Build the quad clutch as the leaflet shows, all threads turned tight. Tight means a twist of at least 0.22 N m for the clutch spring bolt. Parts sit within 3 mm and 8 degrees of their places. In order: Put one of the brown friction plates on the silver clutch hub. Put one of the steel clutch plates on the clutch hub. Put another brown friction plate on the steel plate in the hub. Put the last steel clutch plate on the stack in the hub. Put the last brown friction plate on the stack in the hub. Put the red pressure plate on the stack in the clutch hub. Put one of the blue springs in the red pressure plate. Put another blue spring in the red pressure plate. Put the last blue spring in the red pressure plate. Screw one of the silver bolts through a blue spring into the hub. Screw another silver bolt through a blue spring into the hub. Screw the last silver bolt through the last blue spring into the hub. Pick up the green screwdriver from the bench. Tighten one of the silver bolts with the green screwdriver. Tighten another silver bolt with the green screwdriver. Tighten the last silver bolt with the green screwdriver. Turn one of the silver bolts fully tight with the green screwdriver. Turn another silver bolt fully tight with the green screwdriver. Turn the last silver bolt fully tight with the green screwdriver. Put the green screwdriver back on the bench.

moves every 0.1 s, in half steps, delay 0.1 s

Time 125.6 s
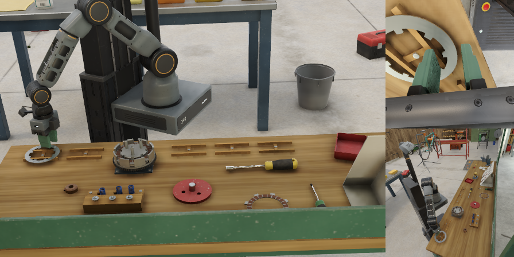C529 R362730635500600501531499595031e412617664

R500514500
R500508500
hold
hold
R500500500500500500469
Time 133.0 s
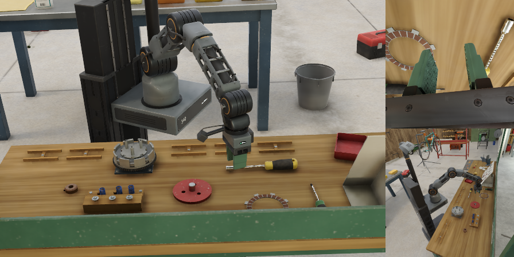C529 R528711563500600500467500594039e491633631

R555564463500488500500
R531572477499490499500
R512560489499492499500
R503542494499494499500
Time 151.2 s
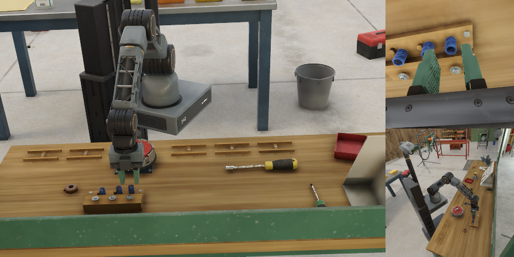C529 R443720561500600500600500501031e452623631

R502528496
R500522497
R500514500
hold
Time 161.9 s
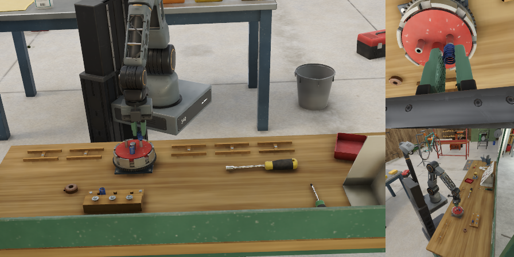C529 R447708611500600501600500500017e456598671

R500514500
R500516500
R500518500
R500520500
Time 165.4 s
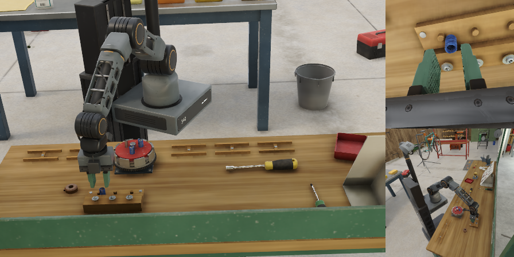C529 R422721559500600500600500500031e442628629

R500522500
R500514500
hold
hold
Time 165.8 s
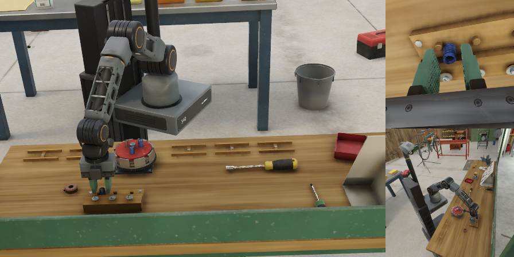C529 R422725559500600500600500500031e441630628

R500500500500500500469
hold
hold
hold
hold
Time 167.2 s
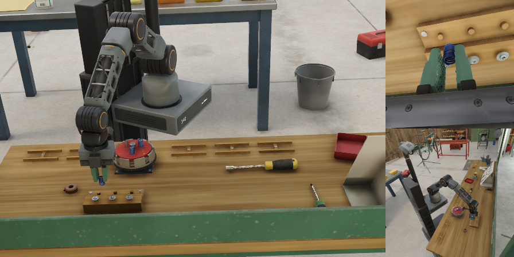C529 R423712562500600500600500500017e444619636

R523462590
R524484600
R524496603
R525500604
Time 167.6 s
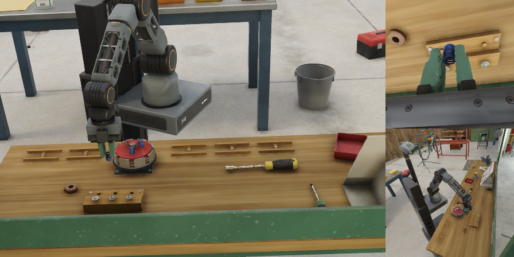C529 R428705582500600499600500500017e448606652

R526500602
R524502597
R521502582
R516502564
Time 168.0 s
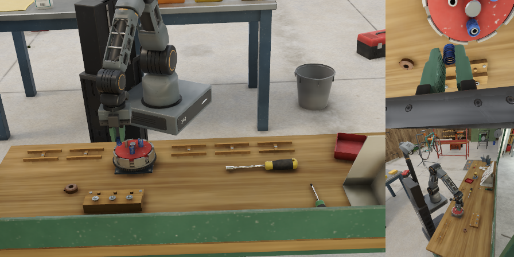C529 R433705603500600500600500500017e452599667

R511510541
R506516524
R502512509
hold
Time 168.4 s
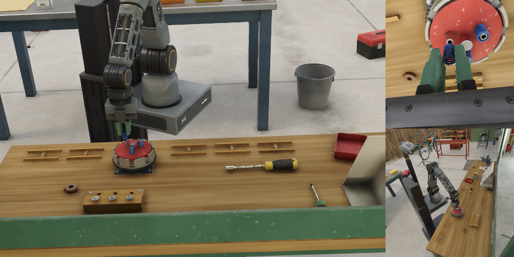C529 R435707611500600500600500500017e453598670

hold
hold
R500506500
R500514500
R500514500
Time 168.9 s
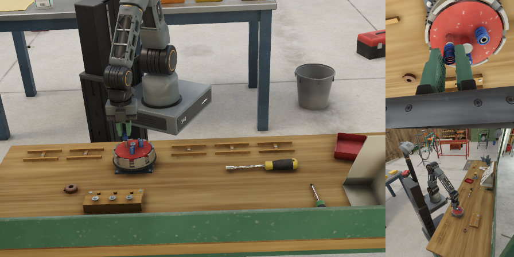C529 R435708611500600500600500500017e453599669

R500512500
R500514500
R500518500
R500520500
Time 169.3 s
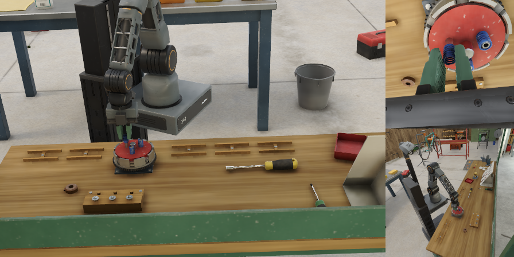C529 R435711611500600500600500500017e452599667

R501520501499500501510
R500514500499500501506
R500504500
hold
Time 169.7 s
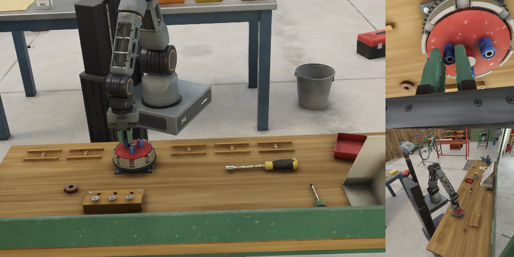C529 R435715611500600499600500500017e451600665

hold
hold
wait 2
R502486496
R502474490500500500510
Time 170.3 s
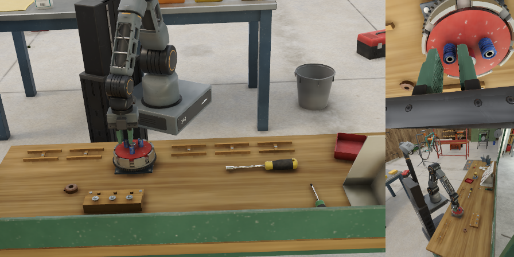C529 R435714611500600500600500500023e452600665

R504478472
R505488452
R510496431
R512498416
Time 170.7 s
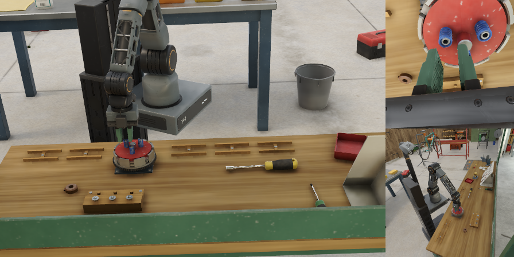C529 R436710604500600500600500500031e452601661

R512500407
R512500401
R514500400
R514500400
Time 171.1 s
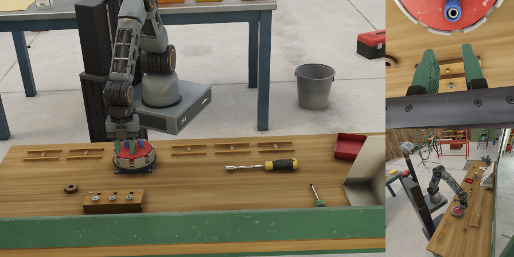C529 R439710583499600500600501500033e451609647

R513500399
R514500400
R514504406
R510510417
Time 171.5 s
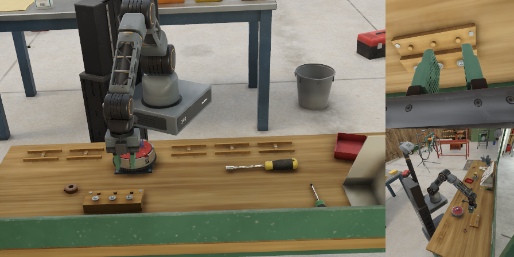C529 R442710562499600500600501500033e452620634

R508528435
R505542455
R502542476
R502532490500500500500
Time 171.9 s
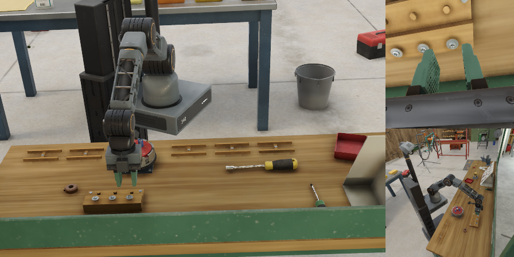C529 R443717549499600500600501500033e452630625

R501518499
R500506500
hold
hold
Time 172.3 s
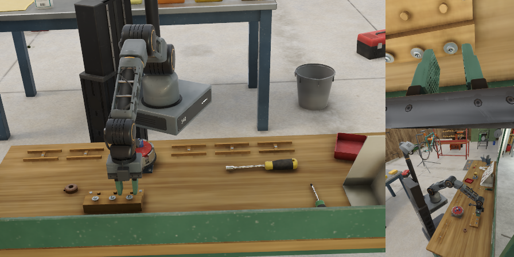C529 R443720549499600500600501500033e452632624

R500512500
R501526499
R501530499
R501524499
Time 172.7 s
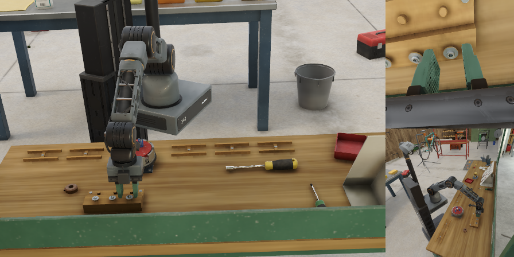C529 R443724549499600500600501500033e452633623

hold
R500504500
hold
R500500500499500499467
hold
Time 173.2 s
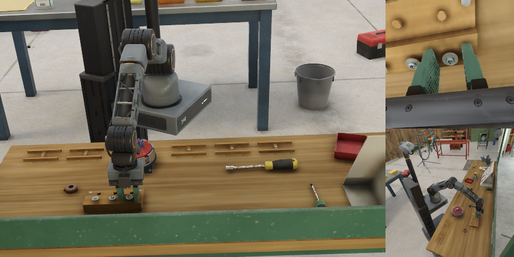C529 R444726549499600500600501500033e452635622

R500500500500500500500
hold
hold
hold
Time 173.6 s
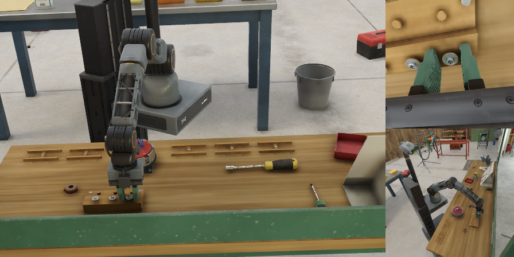C529 R444726549500600500600500500020e452635623

hold
hold
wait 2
R501484501
R500464503
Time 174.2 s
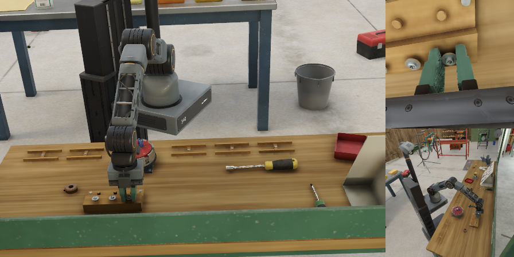C529 R444725549500600500600500500019e452634623

R501440510
R499428523
R498430548
R496444572
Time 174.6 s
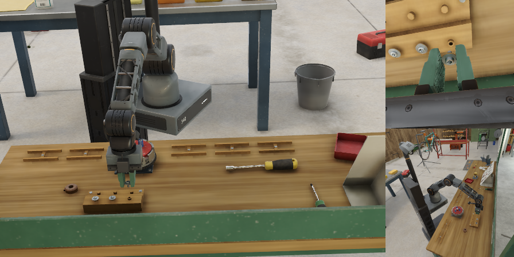C529 R443711554500600499600500500019e452624630

R495464592
R495484600
R494496606
R494500603
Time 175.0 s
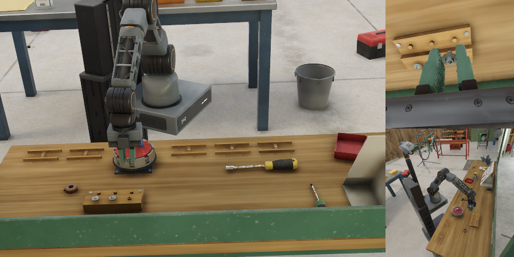C529 R442706572500600499600500500019e452613642

R496502602
R496502596
R495502580
R496502564
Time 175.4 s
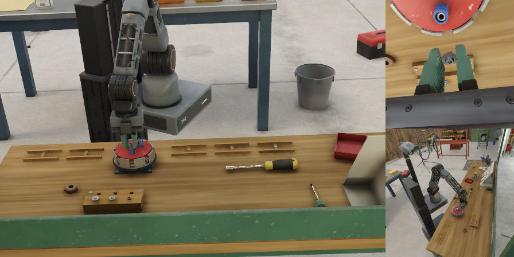C529 R441707593500600499600500500019e453603656

R497510541
R499516523
R500512508
hold
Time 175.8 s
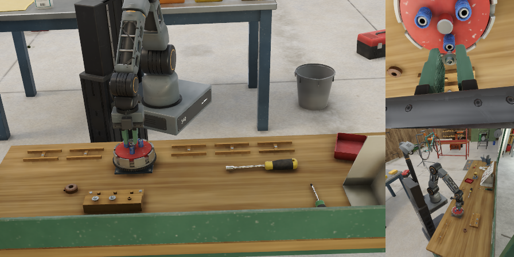C529 R441709601500600500600500500019e453601662

hold
hold
R500506500
R500510500
R500512500
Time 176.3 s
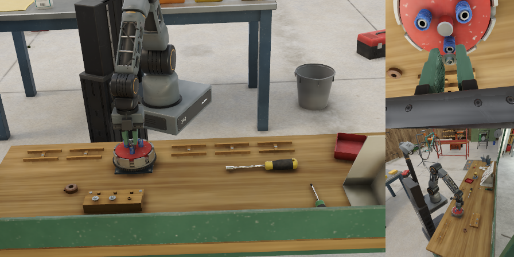C529 R441710601500600500600500500019e453601661

R500512500
R500510500
R500510500
R500510500
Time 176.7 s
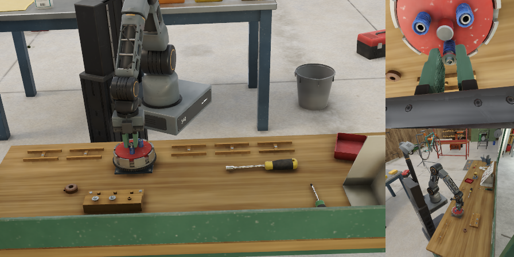C529 R441712601500600500600500500019e453602659

R500510500
R500508500
R500500500
hold
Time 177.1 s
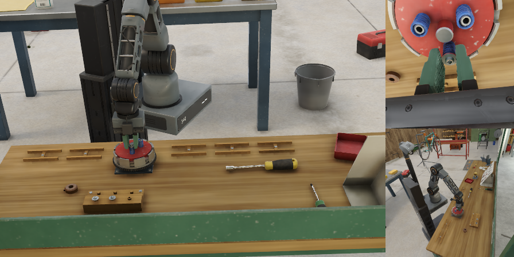C529 R441713601500600500600500500019e453602659

hold
hold
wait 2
R500500500500544500500
R500500500500586500500
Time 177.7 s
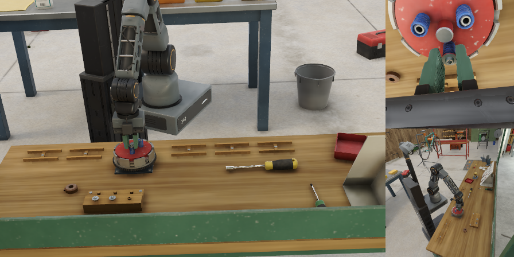C529 R441713601500600500599500489019e453602659

R500500500499604499500
R500500500499604499500
R500500500500602497500
R500500500500604497500
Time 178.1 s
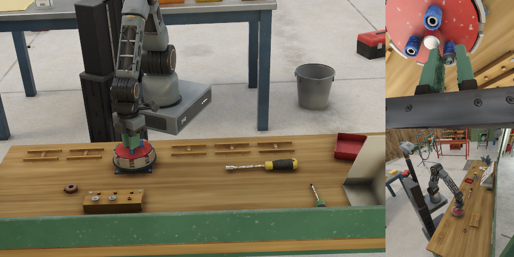C529 R441713601500600500564500423019e453602659

R500500500499604499500
R500500500499604499500
R500500500499604499500
R500500500499604499500
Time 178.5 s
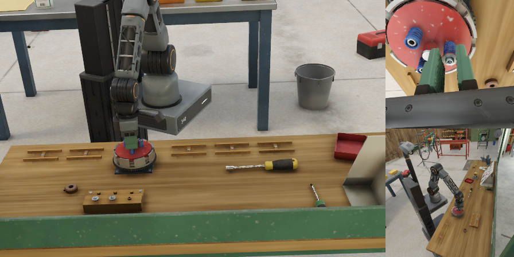C529 R441713601500600500492500400019e453602659

R500500500499602499500
R500500500499604499500
R500500500500606500500
R500500500501606499500
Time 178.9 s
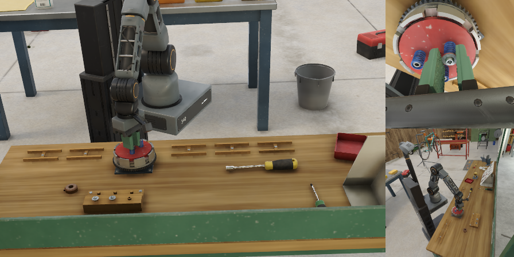C529 R441713601500600499425500434019e453602659

R500500500501604499500
R500500500500598500510
R500500500500562500507
hold
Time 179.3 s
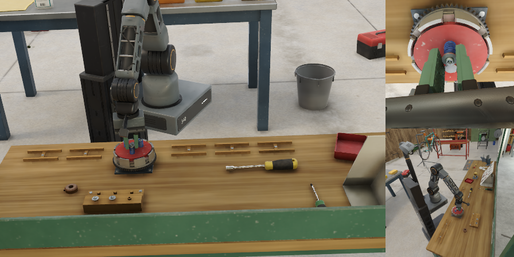C529 R441713601500600500400500493019e453602659

hold
R500500500500500500500
hold
R500500500500492500500
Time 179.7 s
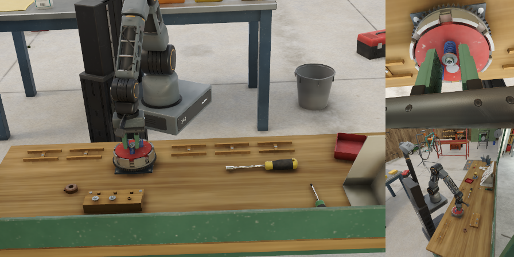C529 R441713601500600500400500494026e453602659

R500500500500454500500
R500500500500414500500
R500500500500392500500
R500500500500388500500
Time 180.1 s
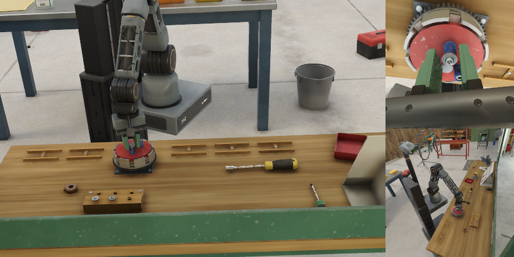C529 R441713601500600500417500445026e453602659

R500500500501390501500
R500500500500388503500
R500500500499388501500
R500500500500388500500
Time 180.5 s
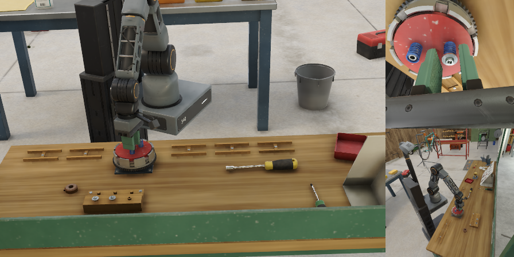C529 R441713601500600500475500403026e453602659

R500500500501390501500
R500500500501390501500
R500500500500390500500
R500500500500390500500
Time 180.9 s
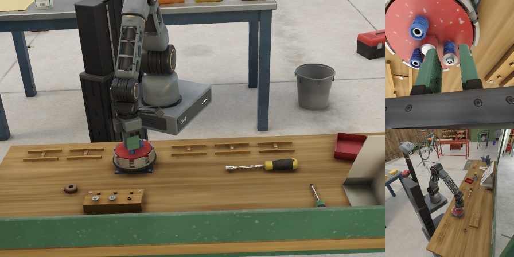C529 R441713601500600500562500421026e453602659

R500500500501390501500
R500500500501390501500
R500500500500390500500
R500500500499388501500
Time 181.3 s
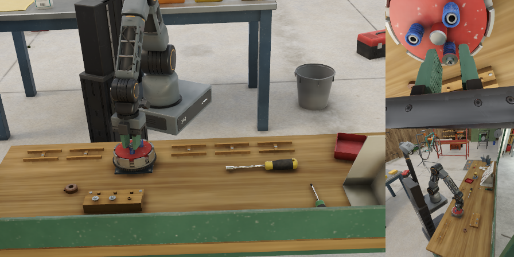C529 R441713601500600500600500491026e453602659

R500500500499388501500
R500500500501388501500
R500500500501390501500
R500500500500388500500
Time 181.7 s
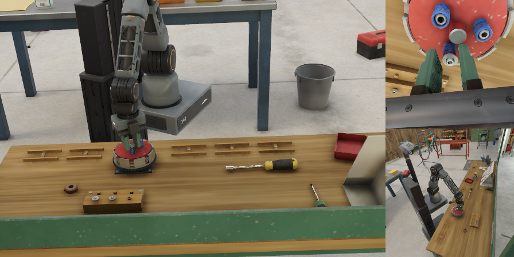C529 R441713601500600500574500567026e453602659

R500498500500388500500
R500500500499390501500
R501500499499388501500
R500500500501388501500
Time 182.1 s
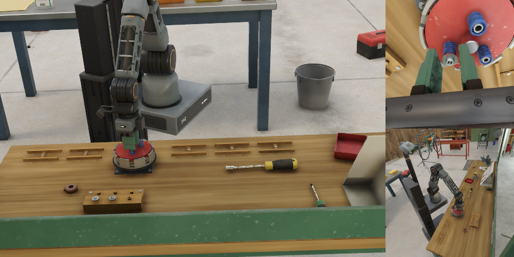C529 R441713601500600499512501599026e453602659

R500500500501388501500
R500500500499388501500
R500500500499390501500
R500500500501396501500
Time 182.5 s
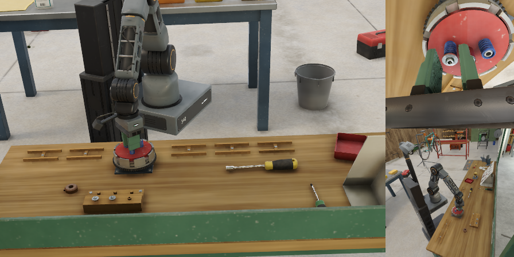C529 R441713601500600499427501568026e453602659

R500500500501436501500
R500500500500476500500
hold
R500500500500500500474
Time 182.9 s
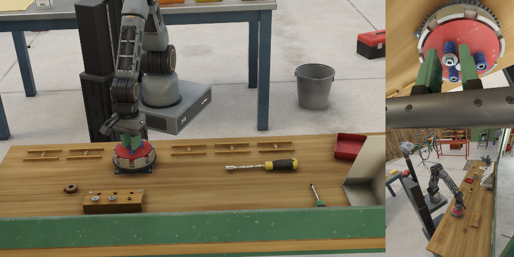C529 R441713601500600500411500545026e453602659

hold
hold
hold
hold
hold
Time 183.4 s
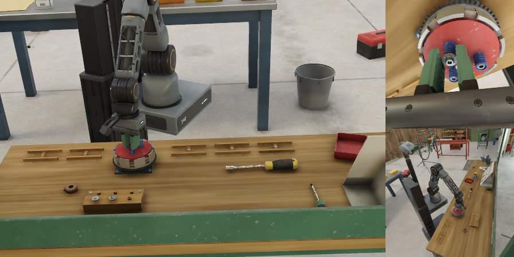C529 R441713601500600500411500545019e453602659

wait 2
R500500500500546500500
R500500500499592499500
R500500500499608499500
R500500500500610500500
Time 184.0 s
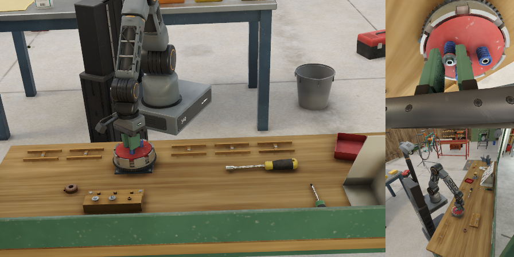C529 R441713601500600500438500578019e453602659

R500500500500610500500
R500500500499612499500
R500500500499612499500
R500500500499612499500
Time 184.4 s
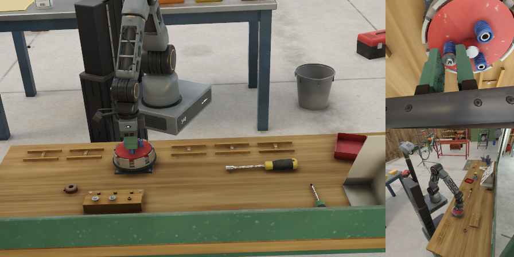C529 R441713601500600500514500599019e453602659

R500500500499612499500
R500500500500610500500
R500500500501612499500
R500500500499612499500
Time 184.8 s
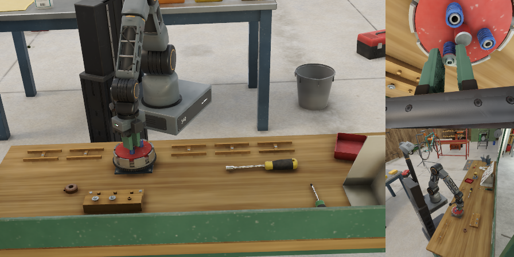C529 R441713601499600500582500557019e453602659

R500500500499612499500
R500500500499610499500
R500500500501610499500
R500500500501610499500
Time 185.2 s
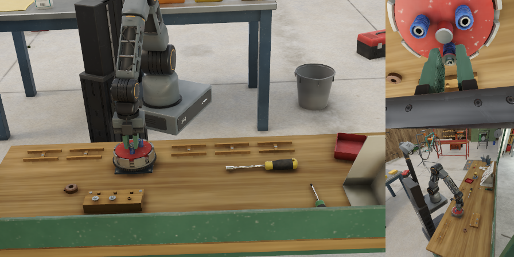C529 R441713601499600500599501488019e453602659

R500500500499612499500
R500500500499612499500
R500500500499612499500
R500500500499610499500
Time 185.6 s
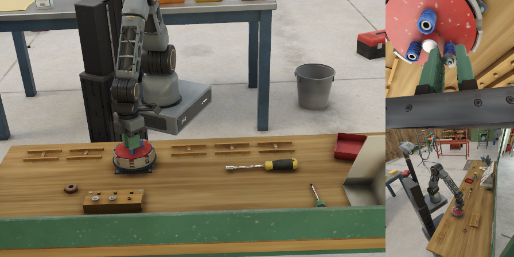C529 R441713601500600500551500414019e453602659

R500500500500612500500
R500500500499612499500
R500500500499610499500
R500500500500610500500
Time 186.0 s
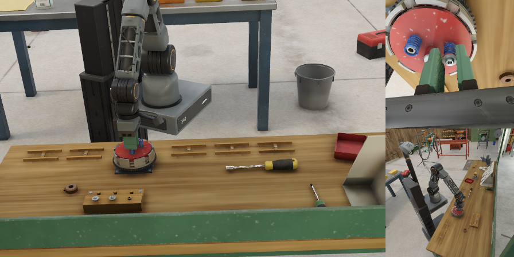C529 R441713601500600500470500404019e453602659

R500500500500610500500
R500500500499612499500
R500500500499612499500
R500500500501604499510
